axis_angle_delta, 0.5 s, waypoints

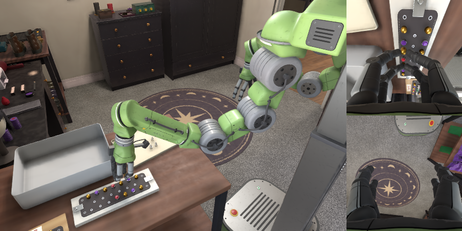R 362 -141 61, 0 0 -100, 0 100 0, 126, tips 18 -74 147, 18 74 147, -18 74 147, -18 -74 147. L 323 657 69, 6 25 -97, -97 24 0, 9, tips 19 10 146, 18 -14 146, -18 -6 146, -18 7 146. Base. Camera -209 836 705, 63 -51 -59, -65 -76 -4

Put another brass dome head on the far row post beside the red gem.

right position: 0.0 0.0 0.0; rotation: -1.00 0.06 -0.02 0.1
left position: -2.9 8.9 -0.5; rotation: 0.99 -0.08 0.14 0.4; gripper: 0.0; thumb: 0.0 -0.6 -0.2; index: 0.0 0.8 -0.3; middle: 0.0 0.7 -0.3; ring: 0.0 -0.6 -0.3
base: 0.0 0.0 0.0
